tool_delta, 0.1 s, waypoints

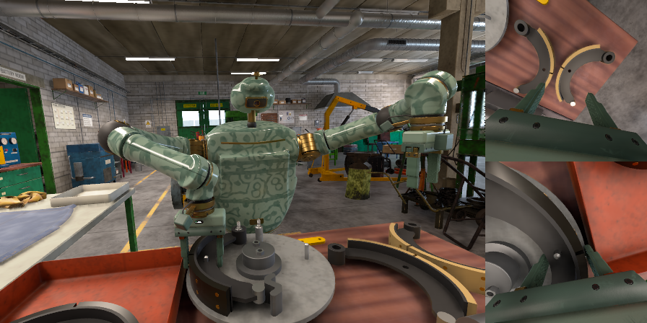R -105 300 488, -1 100 0, -100 -1 -3, 67. L 434 137 530, 0 100 1, 90 0 44, 78. Base. Camera 358, -1 14 99, 100 4 0

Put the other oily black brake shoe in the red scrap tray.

R500501500500499500460 L501500500 B500500500
